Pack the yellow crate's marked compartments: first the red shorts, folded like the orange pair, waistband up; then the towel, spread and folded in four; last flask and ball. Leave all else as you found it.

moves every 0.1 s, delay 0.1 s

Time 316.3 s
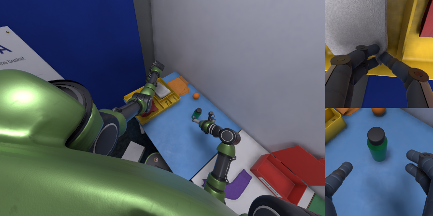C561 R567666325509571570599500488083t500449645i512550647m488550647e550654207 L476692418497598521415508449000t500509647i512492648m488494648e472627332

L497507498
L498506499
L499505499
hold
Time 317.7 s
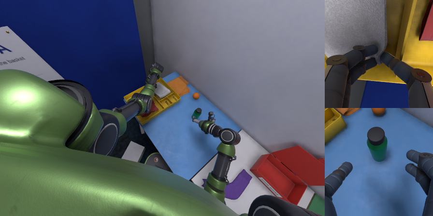C561 R567666325509571570599500488083t500449645i512550647m488550647e550654207 L475695418497598522415508449008t500513645i512488646m488489646e471628331

L500497499t500505500i500495500m500495500
Lt500504500i500499500m500499500
Lt500504500
hold
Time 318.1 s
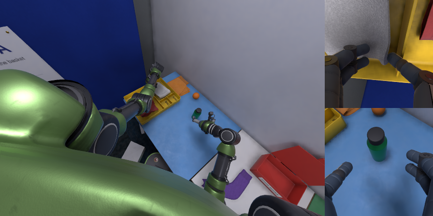C561 R567666325509571570599500488083t500449645i512550647m488550647e550654207 L475694418497598522414508449027t500522645i512478647m488478647e471628331

L499499499t500504501
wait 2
R500501500 L498493498t500504501
R499503502 L498487498501501499500
R499504504 L497482497502502499500t500504502
R499505505 L498481497503503499500
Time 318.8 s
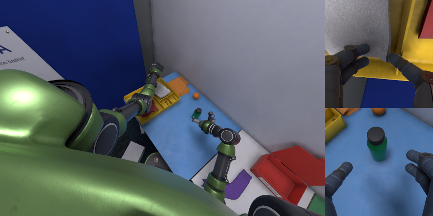C561 R567666325509571570599500488083t500449645i512550647m488550647e550654207 L475693418497598522414508449029t500524645i512478647m488478647e471628331

R500506505 L500483496502506498500t500499500
R501507505 L502487496502510497500t500497499
R501508506 L505491495501515496500t500497499
R500508507 L506495494500519495500
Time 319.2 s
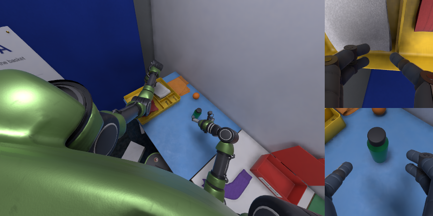C560 R567668327509571570599500488083t500449645i512550647m488550647e551654208 L475688417500597524412511454030t500525646i512478647m488478647e470631328

R500509508 L507496492500521495500
R500509508 L506497491500523495500
R500509509 L505496490501523496500
R500510509 L504495489501523497500
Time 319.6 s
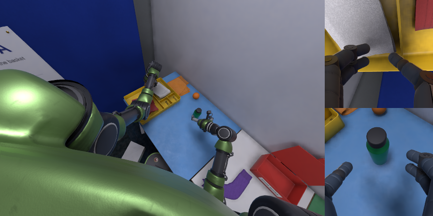C561 R567671330509571570599500488083t500449645i512550647m488550647e551654209 L477686415510597523405516474029t500524646i512478647m488478647e468635323

R500510509 L503495489501523498500
R501511509 L502494488501523499500
R501510509 L501493487502523500500
R501510509 L500492487502523501500
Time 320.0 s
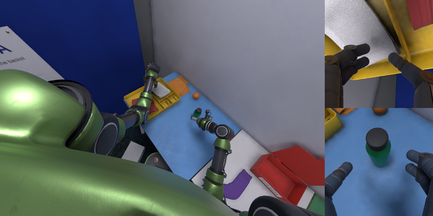C560 R567674333509571570599500488083t500449645i512550647m488550647e552654212 L478685412519596520402519498029t500524646i512478647m488478647e466639317

R501510510 L499491486503523501500
R501511510 L498491486503523502500
R501510510 L497490486503523503500
R501510509 L496490485503523504500
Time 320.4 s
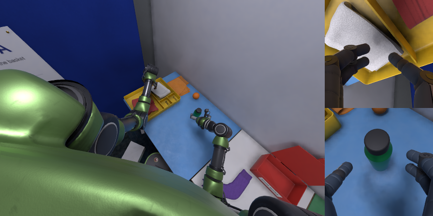C560 R567678336509571570599500488083t500449645i512550647m488550647e553655214 L478683408522596517404518523029t500524646i512478647m488478647e465643311

R501509509 L494489485503523505500
R501510509 L493489485504523506500
R501509508 L493488485504522506500
R501509508 L492487486504521507500
